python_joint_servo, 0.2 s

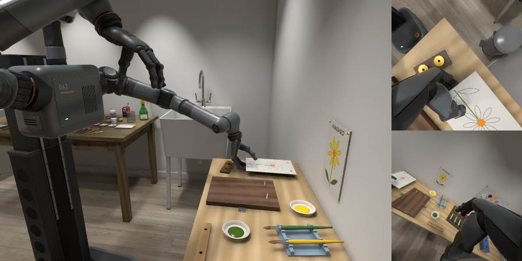R joints 74 77 -30 111 -98 98 -132, 487 -168 440, 0 0 -100, 100 0 0, 96, tips 17 -13 122, 29 106 123, 6 107 125, -18 107 121. L joints 54 46 -62 65 63 -61 -144, 744 331 39, 82 8 -57, 57 6 82, 33, tips 17 -22 123, 26 -71 125, 6 -71 124, -15 -72 121. Torso joints 664. Base. Camera 810 -711 487, -29 92 -28, 95 30 -2
right.servo_j([1.290, 1.349, -0.528, 1.942, -1.718, 1.719, -2.305])
right.gripper.move(0.096)
right.move_thumb(0.017, -0.013, 0.122)
right.move_index(0.029, 0.106, 0.123)
right.move_middle(0.006, 0.107, 0.125)
right.move_ring(-0.018, 0.107, 0.121)
left.servo_j([0.945, 0.809, -1.075, 1.131, 1.102, -1.066, -2.509])
left.gripper.move(0.033)
left.move_thumb(0.017, -0.022, 0.123)
left.move_index(0.026, -0.071, 0.125)
left.move_middle(0.006, -0.071, 0.124)
left.move_ring(-0.015, -0.072, 0.121)
torso.move(0.664)
base.move(0.000, 0.000, 0.000)

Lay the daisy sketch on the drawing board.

left.servo_j([0.944, 0.810, -1.075, 1.133, 1.100, -1.065, -2.507])
left.gripper.move(0.026)
left.move_thumb(0.017, -0.025, 0.123)
left.move_index(0.026, -0.067, 0.125)
left.move_middle(0.006, -0.067, 0.124)
left.move_ring(-0.015, -0.067, 0.121)
